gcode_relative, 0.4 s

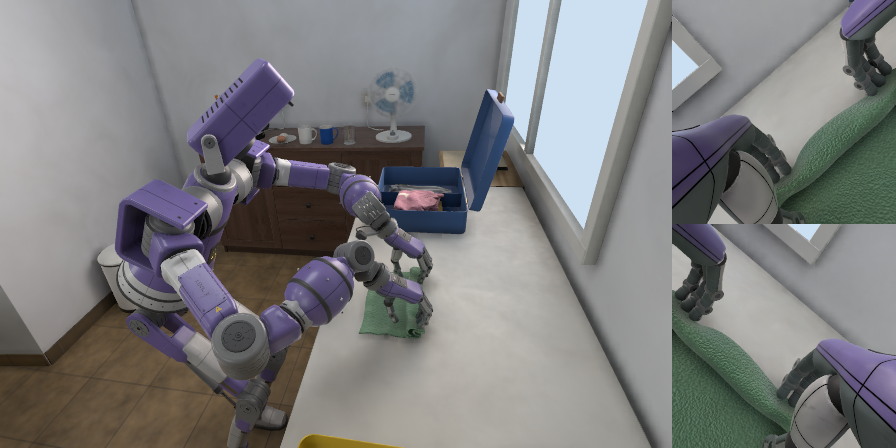R 589 -96 30, 7 0 -100, 98 19 7, 39, tips 15 20 124, 21 74 125, 4 74 125, -13 75 122. L 586 67 29, 7 0 -100, -98 16 -7, 40, tips 15 -19 124, 21 -74 125, 4 -74 125, -13 -75 122. Base. Camera 631 -801 690, -24 84 -49, 97 23 -7

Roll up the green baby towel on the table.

T1 G91 G1 X2.8 Y-0.1 Z6.4 A-0.2 B14.4 C-0.1 S39.3
T2 G91 G1 X2.7 Y0.0 Z6.2 A-0.1 B14.3 C0.0 S39.6
